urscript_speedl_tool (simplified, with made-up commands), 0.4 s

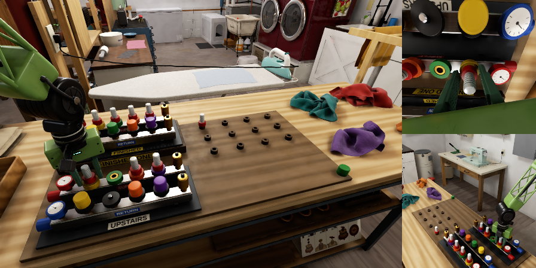R -298 430 387, -1 100 1, -84 0 -53, 39. Base. Camera 1367, 0 59 81, 100 0 0

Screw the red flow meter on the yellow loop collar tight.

speedl(in_tool([0.000, 0.000, 0.000, -0.04, 0.01, -1.51]), a=5)
rq_move(159)
set_base([0.000, 0.000, 0.000])
